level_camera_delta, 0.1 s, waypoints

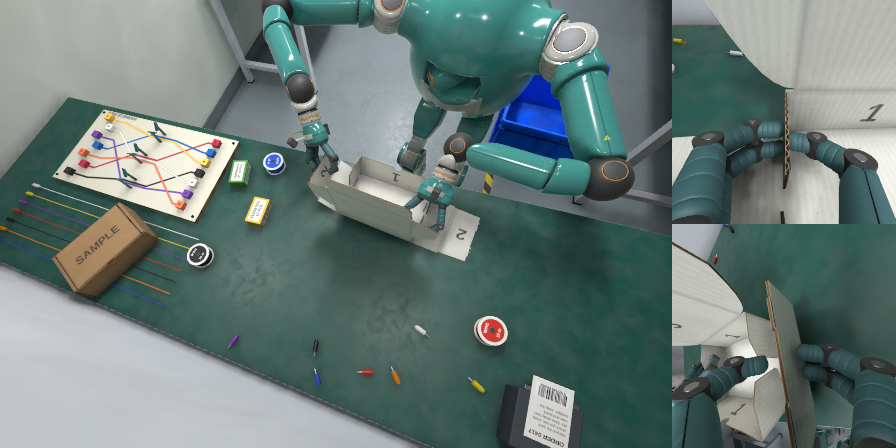R -113 752 478, 21 72 -67, -63 62 47, 29, tips 0 -24 130, 12 19 130, -12 25 131. L 126 788 304, -44 56 -71, -85 -1 52, 0, tips 0 9 128, 12 -7 128, -12 -6 131. Base. Camera 824, -11 91 39, 99 12 0

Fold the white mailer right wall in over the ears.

R538468487495461486499t500500500i500503501m500495499 L499514501500500498501t500486490i500514493m500513491 B500500500
